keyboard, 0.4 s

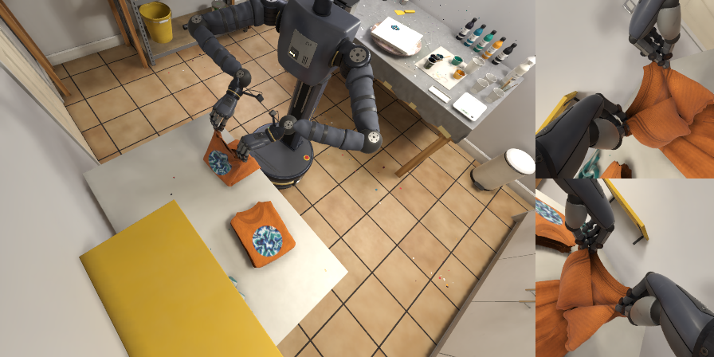R -89 842 652, -33 90 -30, -28 -39 -88, 0, tips 13 49 123, 22 47 124, 1 53 126, -13 47 122, -28 49 109. L 12 852 533, -33 90 -30, 90 39 18, 0, tips 15 -52 119, 22 -60 126, 2 -52 124, -12 -49 122, -28 -51 110. Base. Camera 1040, 12 89 45, 99 -13 0

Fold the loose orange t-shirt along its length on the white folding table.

R> d21 f21 w19 k4 j4 L> d20 f20 w17 k4 j4
